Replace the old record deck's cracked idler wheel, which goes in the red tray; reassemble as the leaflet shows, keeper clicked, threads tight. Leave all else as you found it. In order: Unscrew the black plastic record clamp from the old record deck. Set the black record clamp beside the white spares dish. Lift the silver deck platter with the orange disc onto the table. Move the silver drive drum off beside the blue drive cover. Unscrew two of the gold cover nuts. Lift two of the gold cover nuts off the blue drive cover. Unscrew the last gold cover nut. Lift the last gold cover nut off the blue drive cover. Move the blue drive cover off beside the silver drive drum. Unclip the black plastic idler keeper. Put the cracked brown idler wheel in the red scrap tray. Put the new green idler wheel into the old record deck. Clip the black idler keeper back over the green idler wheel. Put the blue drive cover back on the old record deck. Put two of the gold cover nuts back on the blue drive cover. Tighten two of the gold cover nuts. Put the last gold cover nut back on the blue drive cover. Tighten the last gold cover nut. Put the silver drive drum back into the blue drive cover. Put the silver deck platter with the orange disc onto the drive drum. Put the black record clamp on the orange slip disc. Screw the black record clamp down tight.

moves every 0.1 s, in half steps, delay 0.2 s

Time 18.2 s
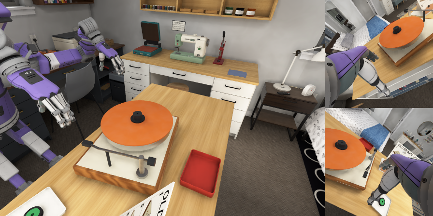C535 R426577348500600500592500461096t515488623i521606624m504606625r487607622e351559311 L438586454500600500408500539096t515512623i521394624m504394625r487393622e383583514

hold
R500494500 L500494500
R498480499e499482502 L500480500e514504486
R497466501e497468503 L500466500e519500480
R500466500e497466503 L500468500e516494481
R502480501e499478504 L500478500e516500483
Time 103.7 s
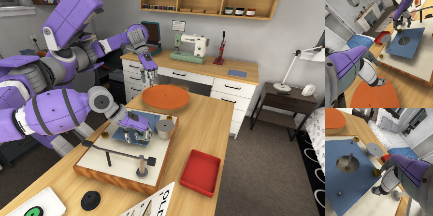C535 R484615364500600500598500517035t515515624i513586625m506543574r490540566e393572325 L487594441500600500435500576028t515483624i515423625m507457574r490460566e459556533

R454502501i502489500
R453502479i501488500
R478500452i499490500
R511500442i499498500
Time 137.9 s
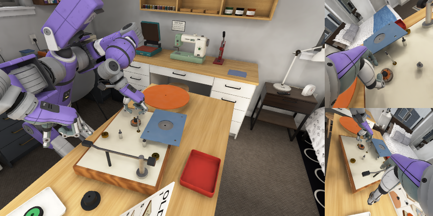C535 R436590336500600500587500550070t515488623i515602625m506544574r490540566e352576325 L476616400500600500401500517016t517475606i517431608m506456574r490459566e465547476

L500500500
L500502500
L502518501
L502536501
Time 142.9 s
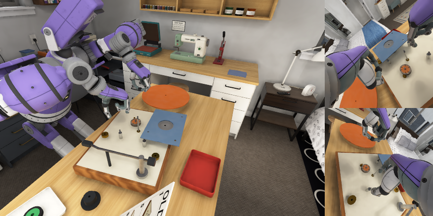C535 R466599384499600500586501551041t515509624i515585625m506544574r490540566e392566326 L482594422500600500414501551005t517468607i518441608m506455563r490458556e465547514

R535558557 L518500568502534501500
R521568534 L514500555500528500500
R509562515 L510500539500520500500
R502538501 L505500519500512500500
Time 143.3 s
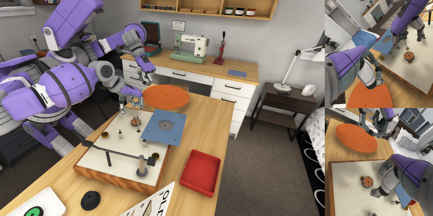C535 R475609399500600500586501550043t515507624i515586625m506544575r490540567e405567331 L486594437501600500430500571005t517468607i518441608m506455563r490458556e460554531

hold
hold
hold
R500520500
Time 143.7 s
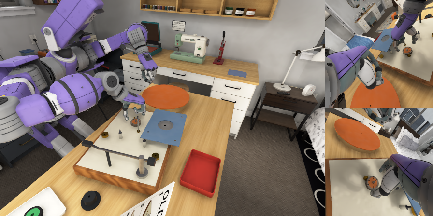C535 R476615400500600500587500550043t515507624i515586625m506544575r490540567e406569331 L487594441501600500436501577005t517468607i518441608m506455563r490458556e459556534

R499538502
R500540500
R500534500
R500518500
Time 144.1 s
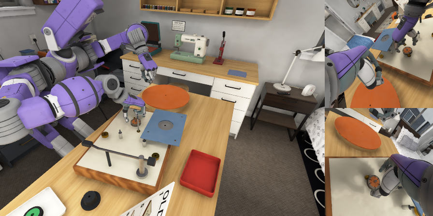C535 R476620400500600500586500550043t515507624i515586625m506544575r490540567e406572330 L487594441501600500436501576005t517468607i518441608m506455563r490458556e459556534

R500506500
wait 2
Rt500506500i500496500
hold
Rt500506500i500495500
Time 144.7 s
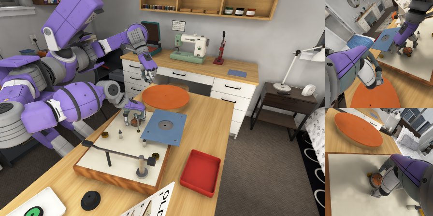C535 R476624400500600500587500550041t515508624i515585626m506544575r490540567e406573330 L487594441501600500436501576005t517468607i518441608m506455563r490458556e459556534

Rt500504500i500495500
Rt500503500i500495500 Lt504482490r500499500
Rt500503500i500495500
Rt500503500i500495500
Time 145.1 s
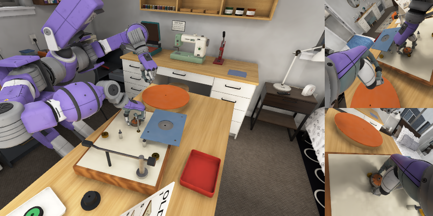C535 R476624400500600500587500550032t515515624i515579626m506544575r490540567e406573330 L487594441501600500436501576005t517468607i518441608m506455563r490457556e459556534

Rt500499500i500495500
Rt500502500i500497500r500500499
Rt501508500i501493499m500500498r500500498
Rt501515498i501488497m500500497r500500497
Rt501515498i502487497m500500497r500500497
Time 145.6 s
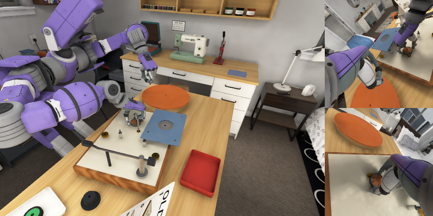C535 R476624400500600500587500550029t515515624i515575626m506544574r490540566e406573330 L487594441501600500436501576005t517468607i518441608m506455563r490457556e459556534

R500484500t501516497i502485497m500500497r500500497e498486499
R500454500m500500497r500500497e498472499
R504424495m500500497r500500497e497464503
R514406486500504500500m500500497r500500497e499464504
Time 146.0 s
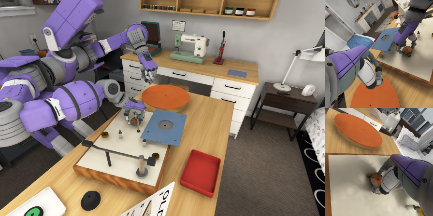C535 R476619400500600500587500550027t515517624i516575625m506544570r490540562e406570330 L487594441500600500436500576005t517468607i518441608m506455563r490457556e459556534

R532408470501512498500e501464507
R552424452501522496500m500500497r500501497
R567452436500528496500
R577478427500532496500m500500497
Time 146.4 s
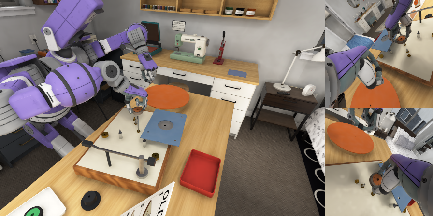C535 R482601394502600500591498542027t515517624i516575625m506544567r490540558e406563332 L487594441501600500436501576005t517468607i518441608m506455563r490457556e459556534

R583492422500536494500r500501499
R582500421500536494500e521496513
R582502421499534493500m500501499r500501499
R581502423499534493500
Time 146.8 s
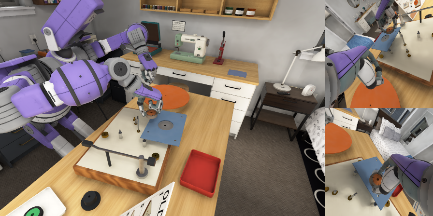C535 R500598377505600500598495519027t515517624i516575625m506544564r490542556e410563334 L487594441501600500436501576005t517468607i518441608m506455563r490457556e459556534

R584502420499536493500
R583502423499534493500
R582504425499534491500e544500535
R583508423499534491500e551498544
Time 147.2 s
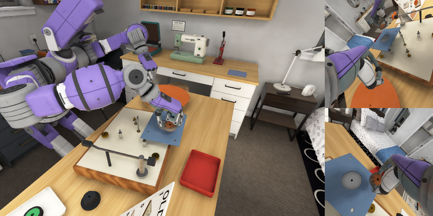C535 R517598361509600499599491494028t515517624i516575625m506545563r490542556e418563339 L487594441501600500436501576005t517468607i518441608m506455563r490457556e459556534

R580518425497534492500e556508553
R577538427497532492500 Le497494501
R565564440498526495500
R545588458498520495500
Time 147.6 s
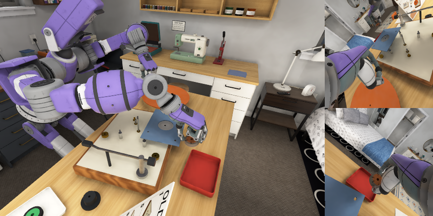C535 R534602345512599496594487470028t515517624i516575625m506545563r490542556e430565351 L487594441500600500435500576005t517468607i518441608m506455563r490457556e459555534

R527596476497512497500
R513580488497506497500
R506556496
R502528501
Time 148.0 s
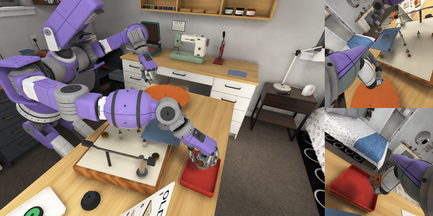C535 R541619339514599494591485461028t515517624i516575625m506545563r490542556e437575358 L487594441501600500436501576005t517468607i518441608m506455563r490457556e459555534

hold
hold
Rt503515498i501485498r500501500
R499512497
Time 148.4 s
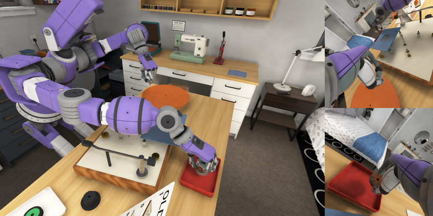C535 R541623339514599494591484460028t515517624i516575625m506545563r490542556e437577359 L487594441501600500436501576005t517468607i518441608m506455563r490457556e459555534

R498534499
R500550500
R500552500t500515498i501485497
R500544500
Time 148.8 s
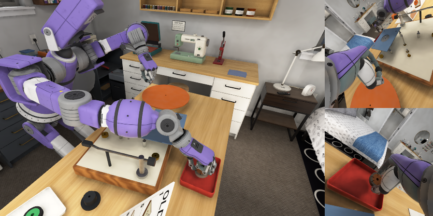C535 R541629338514599494591484460028t517517624i515575626m506545563r490543556e437580359 L487594441501600500436501576005t517468607i518441608m506455563r490457556e459555534

R500530500
R500516500
Rt500513498i502488498
Rt499508499i501492499
